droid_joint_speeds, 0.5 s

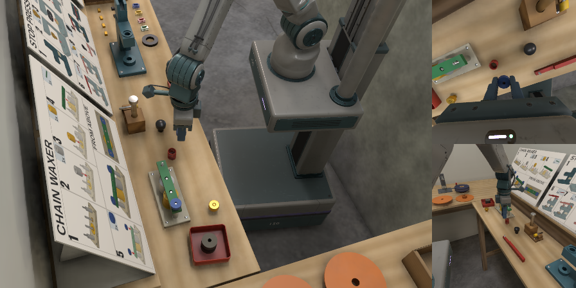R joints -14 31 31 105 -21 49 -120, 454 299 81, 1 0 -100, -10 -100 0, 25. Torso joints 449. Camera 552 1019 996, -16 -58 -79, -99 13 10

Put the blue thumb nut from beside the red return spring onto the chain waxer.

[0.01, 0.41, 0.39, -0.65, -0.35, 0.48, -1.50, 0.99, 0.000]
